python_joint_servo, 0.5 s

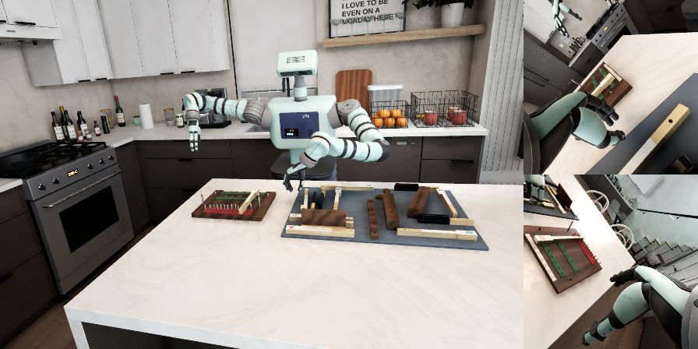R joints 135 119 -118 122 116 -70 33, 408 -392 1121, 0 0 -100, 97 25 0, 81, tips 13 -10 103, 20 89 104, 5 90 105. L joints 63 37 -42 91 113 -91 -6, 494 44 975, 0 0 -100, -3 100 0, 18, tips 13 -24 105, 20 -55 105, 5 -55 105. Torso joints 261. Base. Camera 1664 279 1450, -90 -28 -33, -27 96 -8
right.servo_j([2.351, 2.083, -2.053, 2.131, 2.025, -1.220, 0.568])
right.gripper.move(0.081)
right.move_thumb(0.013, -0.010, 0.103)
right.move_index(0.020, 0.089, 0.104)
right.move_middle(0.005, 0.090, 0.105)
left.servo_j([1.103, 0.651, -0.728, 1.594, 1.981, -1.587, -0.106])
left.gripper.move(0.018)
left.move_thumb(0.013, -0.024, 0.105)
left.move_index(0.020, -0.055, 0.105)
left.move_middle(0.005, -0.055, 0.105)
torso.move(0.261)
base.move(0.000, 0.000, 0.000)

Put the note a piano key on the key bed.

right.servo_j([2.350, 2.082, -2.054, 2.129, 2.025, -1.219, 0.567])
right.move_thumb(0.012, -0.010, 0.103)
right.move_middle(0.006, 0.090, 0.105)
left.servo_j([0.912, 0.953, -0.599, 1.766, 2.164, -1.621, -0.242])
left.move_thumb(0.012, -0.024, 0.105)
